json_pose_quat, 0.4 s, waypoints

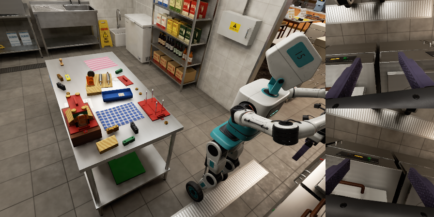R 380 -81 281, 0 0 -100, 0 100 0, 128. L 372 123 263, 0 0 -100, -1 100 0, 80. Base. Camera 355 -1110 1005, -58 52 -63, 60 79 10
{"right": {"position": [0.380, -0.081, 0.281], "rotation": [0.000, 0.000, 1.000, 0.001], "gripper": 0.128}, "left": {"position": [0.372, 0.123, 0.263], "rotation": [0.002, 0.004, -1.000, 0.000], "gripper": 0.080}, "base": [0.000, 0.000, 0.000]}

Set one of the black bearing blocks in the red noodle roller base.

{"right": {"position": [0.379, -0.081, 0.281], "rotation": [0.000, 0.000, 1.000, 0.000]}, "left": {"rotation": [0.002, 0.000, -1.000, 0.002]}, "base": [0.000, 0.000, -0.077]}
